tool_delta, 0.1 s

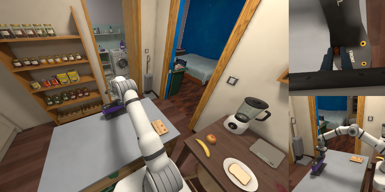R -253 638 716, 0 100 0, -33 0 94, 15. Base. Camera 791, 0 61 79, 100 0 0

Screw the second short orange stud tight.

R499500500500500562485 B500500500
